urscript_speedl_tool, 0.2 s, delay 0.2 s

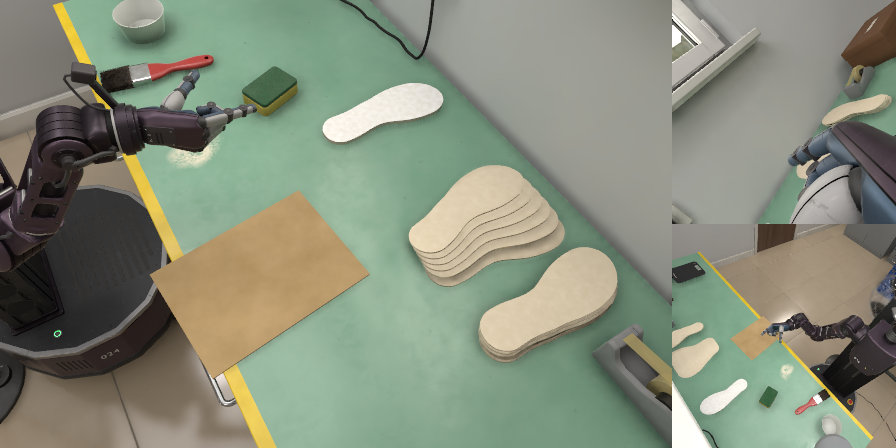R -146 497 522, 56 9 82, 82 5 -56, 61, tips 13 -11 103, 13 89 104, 5 37 63, -9 34 56, -18 33 50. Camera 729, 2 84 54, 100 -2 0

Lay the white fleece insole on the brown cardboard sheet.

speedl(in_tool([-0.042, 0.090, 0.133, -0.28, -0.30, 0.18]), a=5)
rq_move(63)
set_thumb([0.000, 0.000, 0.000])
set_index([0.000, 0.000, 0.000])
set_middle([0.000, 0.000, 0.000])
set_ring([0.000, 0.000, 0.000])
set_little([0.000, 0.000, 0.000])
